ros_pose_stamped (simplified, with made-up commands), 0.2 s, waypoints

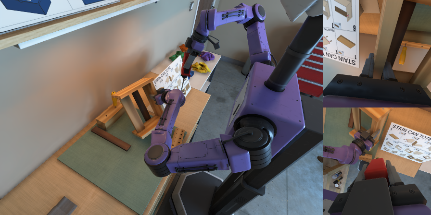R 416 -105 458, 23 12 -97, 47 -88 0, 46. L 552 -43 227, 77 -35 -53, 35 93 -11, 20. Base. Camera 218 633 874, 27 -66 -70, -89 -45 9
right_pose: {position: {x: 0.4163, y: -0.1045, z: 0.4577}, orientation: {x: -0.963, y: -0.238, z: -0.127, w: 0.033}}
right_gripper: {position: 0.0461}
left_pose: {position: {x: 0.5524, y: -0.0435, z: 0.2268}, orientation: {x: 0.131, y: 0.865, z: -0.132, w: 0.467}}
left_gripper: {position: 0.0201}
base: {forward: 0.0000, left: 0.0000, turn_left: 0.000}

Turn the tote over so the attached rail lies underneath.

right_pose: {position: {x: 0.4146, y: -0.1046, z: 0.4591}, orientation: {x: -0.964, y: -0.232, z: -0.126, w: 0.030}}
right_gripper: {position: 0.0362}
left_pose: {position: {x: 0.5545, y: -0.0474, z: 0.2218}, orientation: {x: 0.176, y: 0.923, z: -0.112, w: 0.324}}
left_gripper: {position: 0.0000}
base: {forward: -0.0001, left: 0.0000, turn_left: 0.000}
